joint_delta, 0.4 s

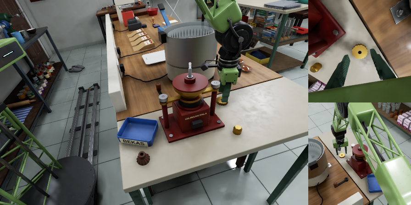R joints -3 69 77 0 34 11, 1013 54 34, 0 0 -100, 13 99 0, 58. Torso joints 875. Base. Camera 788 -480 461, -8 78 -62, 99 0 -13

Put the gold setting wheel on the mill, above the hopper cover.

R500503500500496499500 B500500500
